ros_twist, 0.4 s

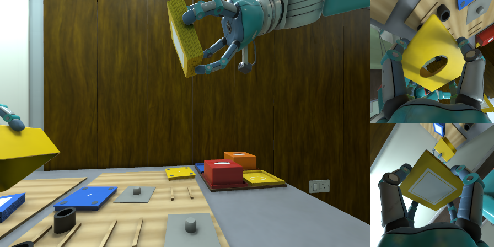R 437 -11 395, 2 94 -33, -100 5 8, 100, tips 0 -58 124, 53 0 124, 0 56 124, -54 0 123. L 402 342 201, 0 -63 -78, 98 14 -11, 115, tips 0 64 124, 61 0 125, 0 -64 124, -63 0 124. Base. Head 0 0. Camera 168 0 243, 100 0 0, 0 -100 0

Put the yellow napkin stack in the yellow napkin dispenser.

right_twist: {linear: {x: 0.000, y: 0.000, z: 0.000}, angular: {x: 0.00, y: 0.00, z: 0.00}}
right_gripper: {position: 0.085}
right_thumb: {thumb_x: 0.000, thumb_y: 0.000, thumb_z: 0.000}
right_index: {index_x: 0.000, index_y: 0.000, index_z: 0.000}
right_middle: {middle_x: 0.000, middle_y: 0.000, middle_z: 0.000}
right_ring: {ring_x: 0.000, ring_y: 0.000, ring_z: 0.000}
left_twist: {linear: {x: 0.029, y: -0.121, z: 0.072}, angular: {x: -0.70, y: -0.07, z: -0.08}}
left_gripper: {position: 0.100}
left_thumb: {thumb_x: 0.000, thumb_y: 0.000, thumb_z: 0.000}
left_index: {index_x: 0.000, index_y: 0.000, index_z: 0.000}
left_middle: {middle_x: 0.000, middle_y: 0.000, middle_z: 0.000}
left_ring: {ring_x: 0.000, ring_y: 0.000, ring_z: 0.000}
cmd_vel: {linear: {x: 0.000, y: 0.000}, angular: {z: 0.000}}
head: {pan: 0.00, tilt: 0.00}
